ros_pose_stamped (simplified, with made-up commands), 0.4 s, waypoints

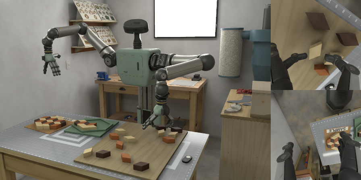R 445 -532 1274, 0 0 -100, 0 100 0, 126, tips 0 -75 145, 23 74 147, 0 74 147, -23 74 147. L 397 402 1016, 0 0 -100, -55 83 0, 43, tips 0 31 129, 23 -102 129, 0 -29 131, -23 -103 129. Base. Camera 1565 1071 1570, -79 -57 -23, -58 81 -2
right_pose: {position: {x: 0.4450, y: -0.5321, z: 1.2738}, orientation: {x: 0.000, y: -1.000, z: 0.000, w: 0.001}}
right_gripper: {position: 0.1261}
right_thumb: {thumb_x: 0.0000, thumb_y: -0.0753, thumb_z: 0.1451}
right_index: {index_x: 0.0230, index_y: 0.0736, index_z: 0.1467}
right_middle: {middle_x: 0.0000, middle_y: 0.0736, middle_z: 0.1467}
right_ring: {ring_x: -0.0230, ring_y: 0.0736, ring_z: 0.1467}
left_pose: {position: {x: 0.3971, y: 0.4023, z: 1.0161}, orientation: {x: 0.290, y: -0.957, z: 0.000, w: 0.001}}
left_gripper: {position: 0.0429}
left_thumb: {thumb_x: 0.0000, thumb_y: 0.0312, thumb_z: 0.1290}
left_index: {index_x: 0.0230, index_y: -0.1024, index_z: 0.1293}
left_middle: {middle_x: 0.0000, middle_y: -0.0293, middle_z: 0.1306}
left_ring: {ring_x: -0.0230, ring_y: -0.1026, ring_z: 0.1292}
base: {forward: 0.0000, left: 0.0000, turn_left: 0.000}

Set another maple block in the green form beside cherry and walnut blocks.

right_pose: {position: {x: 0.4449, y: -0.5322, z: 1.2738}, orientation: {x: 0.000, y: -1.000, z: 0.000, w: 0.000}}
left_pose: {position: {x: 0.4036, y: 0.4025, z: 1.0006}, orientation: {x: 0.289, y: -0.957, z: -0.005, w: -0.002}}
left_gripper: {position: 0.0434}
left_thumb: {thumb_x: 0.0000, thumb_y: 0.0311, thumb_z: 0.1290}
left_index: {index_x: 0.0230, index_y: -0.1029, index_z: 0.1288}
left_middle: {middle_x: 0.0000, middle_y: -0.0302, middle_z: 0.1304}
left_ring: {ring_x: -0.0230, ring_y: -0.1019, ring_z: 0.1294}
base: {forward: 0.0000, left: -0.0001, turn_left: 0.000}
